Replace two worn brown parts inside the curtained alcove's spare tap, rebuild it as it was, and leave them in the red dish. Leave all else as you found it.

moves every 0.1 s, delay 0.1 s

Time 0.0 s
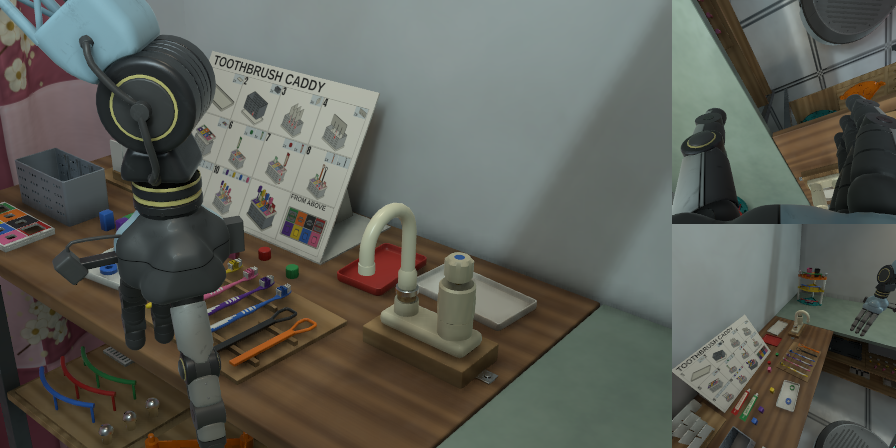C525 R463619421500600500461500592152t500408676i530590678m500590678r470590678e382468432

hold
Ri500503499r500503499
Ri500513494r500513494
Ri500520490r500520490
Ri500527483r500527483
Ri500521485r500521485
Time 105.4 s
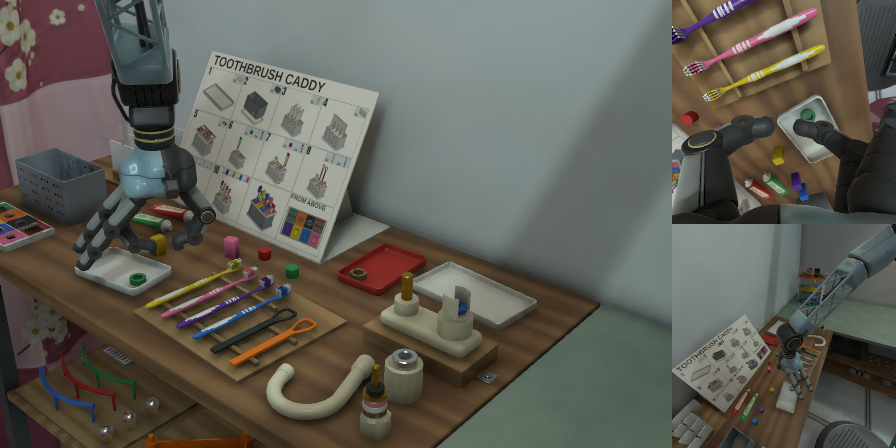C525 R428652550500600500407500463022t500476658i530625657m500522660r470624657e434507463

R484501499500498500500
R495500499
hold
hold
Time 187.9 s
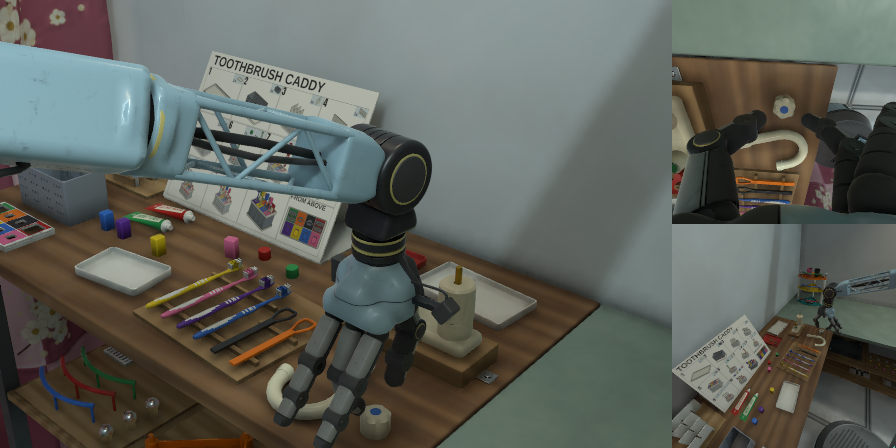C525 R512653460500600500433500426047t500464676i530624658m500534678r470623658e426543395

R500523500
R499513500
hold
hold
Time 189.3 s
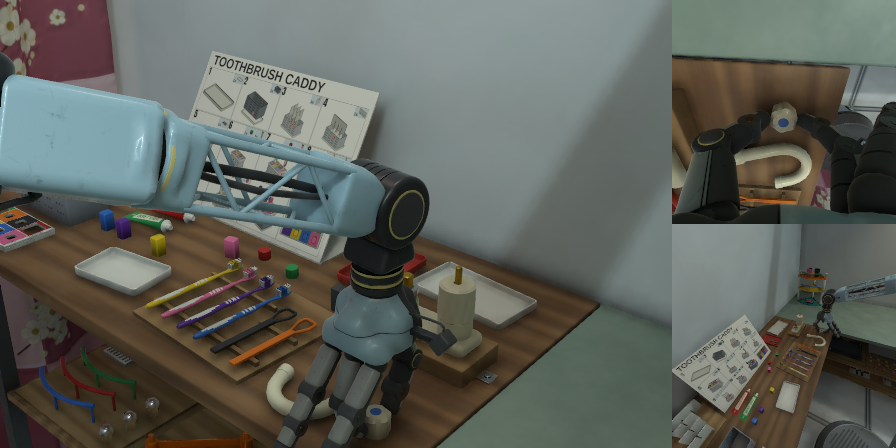C525 R512661460500600500433500426032t500470676i530624658m500526678r470623658e427546395

Rt500511497i500499501m500482494r500499500
Rt500523491i500495504m500465484r500496503
Rt500532486i500492507m500454475r500493506
Ri500492506m500456475r500494505
Rt500532486i500492506m500454475r500495504
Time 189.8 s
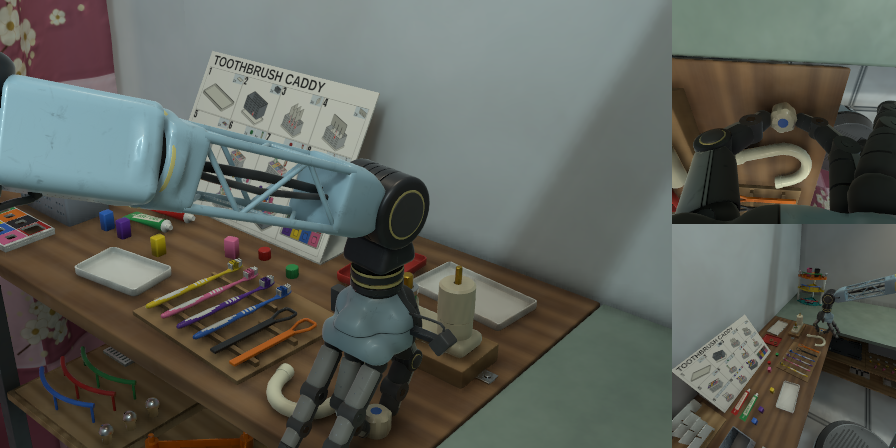C525 R512661460500600500433500426028t500472675i530618663m500523677r470615665e427546395

Ri500492506r500495504
Rt500531487i500492505
Ri500493505r500497502
hold
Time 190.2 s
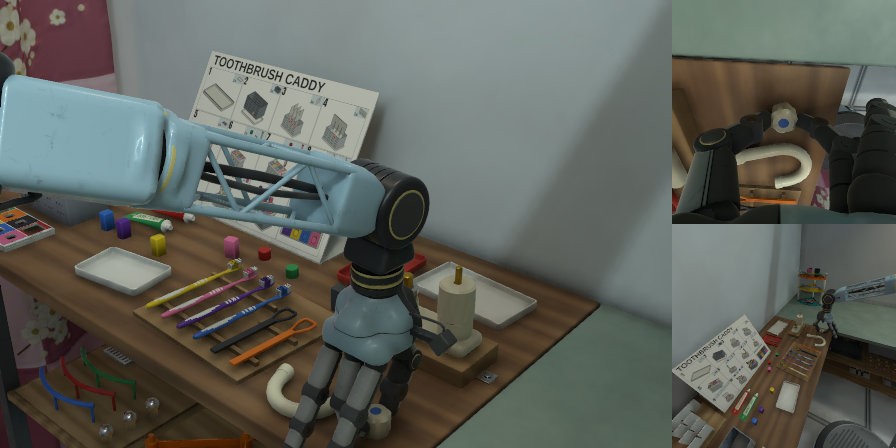C525 R512661460500600500433500426027t500473675i530608670m500524677r470608670e427546395

R500496500i500496502
R500489500i500501499r500501499
R501479501i500502499
R503470504i500498501e497488501
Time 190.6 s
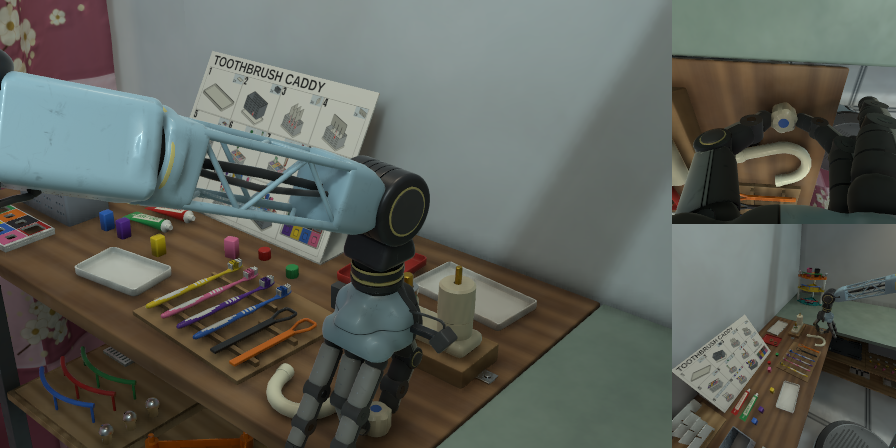C525 R512658460500600500433500426027t500473675i530605672m500524677r470605672e426543395

R507464510i500497501
R511460516i500499500
R516458522i500497501
R519460527i500495503
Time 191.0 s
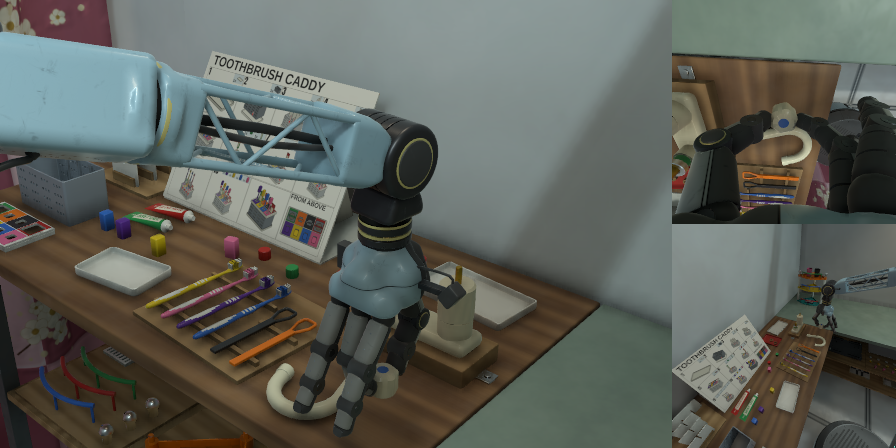C525 R515643464500600500433500426027t500473675i530604672m500524677r470603673e427537399

R523464530
R525468532i500496502
R525471534
R526473536
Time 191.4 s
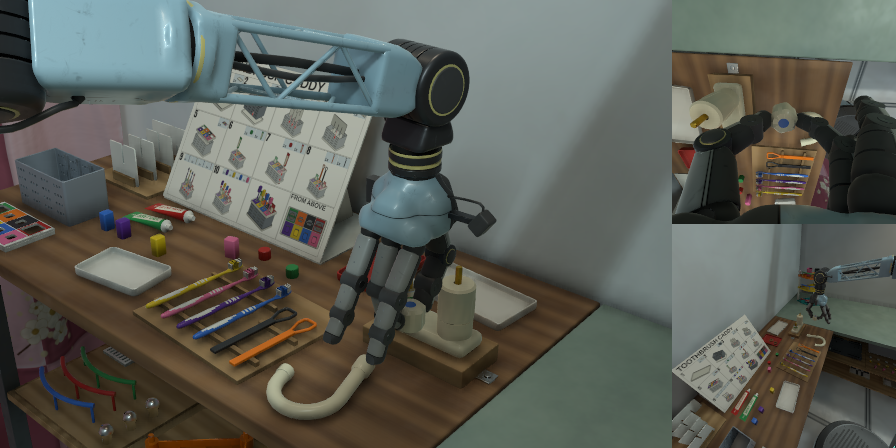C525 R525629476500600500433500426027t500473675i530598675m500524677r470603673e434534412

R527477537
R527481537i500498500
R524488532
R518496523
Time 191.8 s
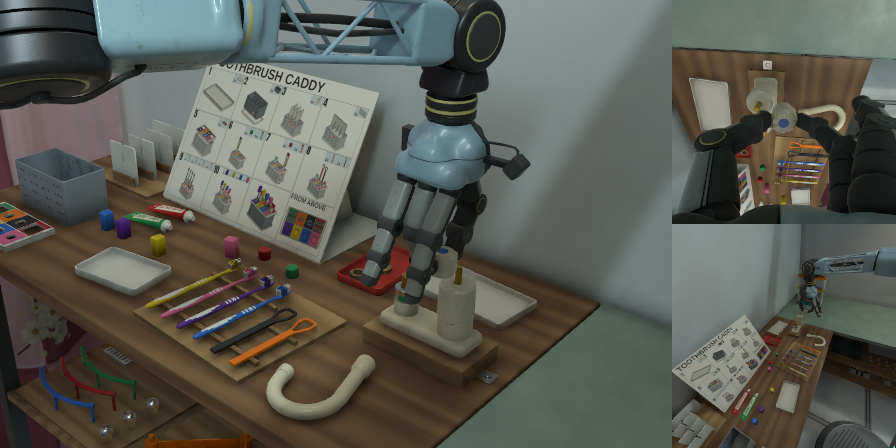C525 R536619491499600500433500426027t500473675i530596676m500524677r470603673e442536429

R511502513
hold
hold
hold
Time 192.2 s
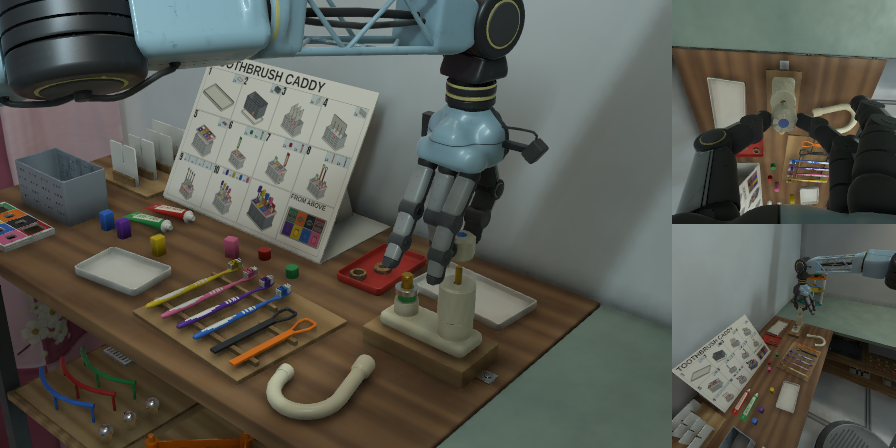C525 R540620496499600500433500426027t500473675i530595676m500524677r470603673e444538433

hold
R500506501
R499511501
R499513501
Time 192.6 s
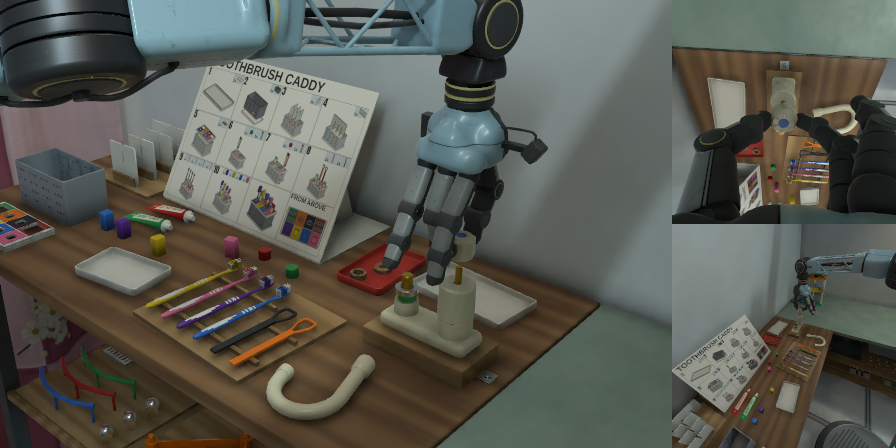C525 R540621496500600500433500426027t500473675i530595676m500524677r470603673e444538433

R500511500
R500511500
R500511500
hold
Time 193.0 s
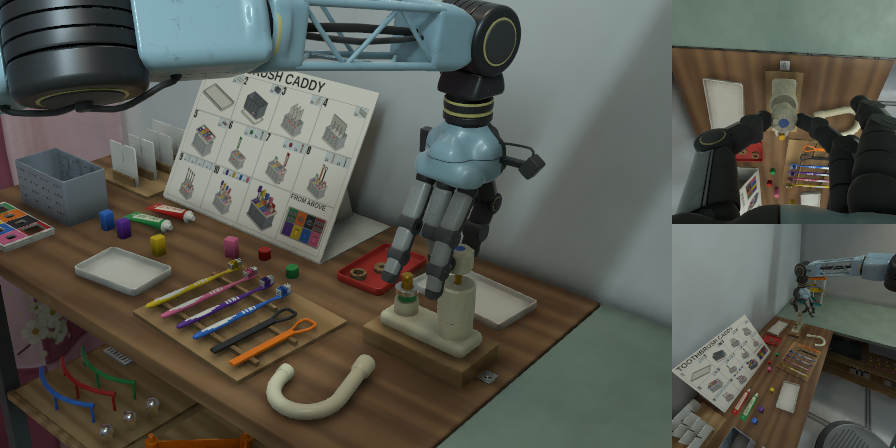C525 R540626496500600500433500426027t500473675i530595676m500524677r470603673e445541432

R500501500
hold
hold
R500504500
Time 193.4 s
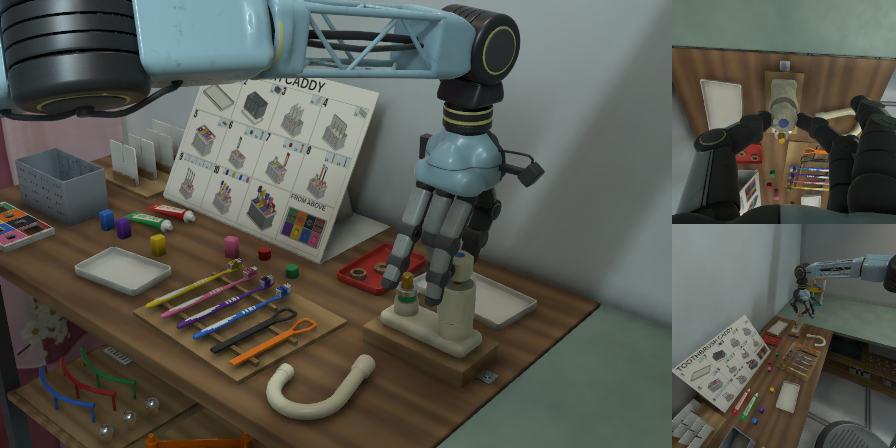C525 R540627496500600500433500426027t500473675i530595676m500524677r470603673e445541432

R499509500
R500512500
R500514500
R500515500
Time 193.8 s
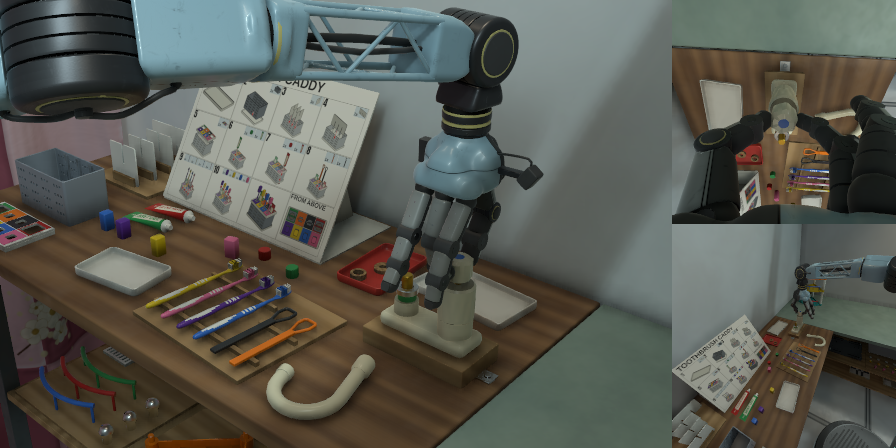C525 R540628496501600500433501426027t500473674i530595676m500524677r470603673e445541432

hold
hold
R500508500500500501500
R500504500
R500500500
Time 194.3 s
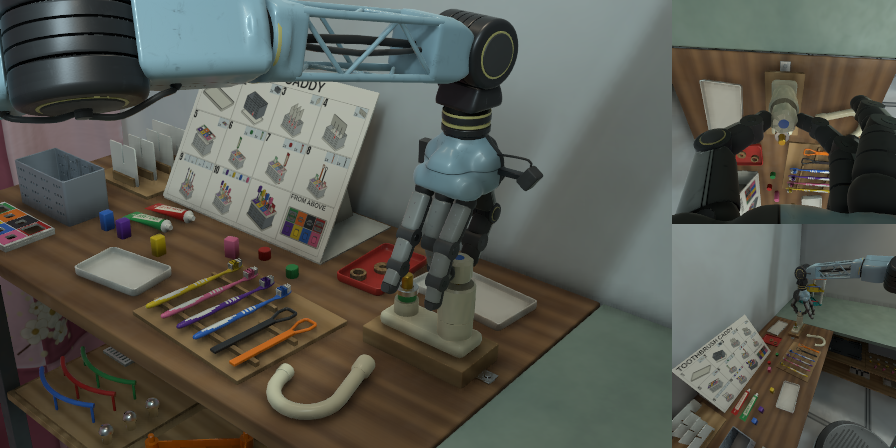C525 R540628496500600500433500426027t500473674i530595676m500524677r470603673e445542432

R499496500
R499496500
hold
hold
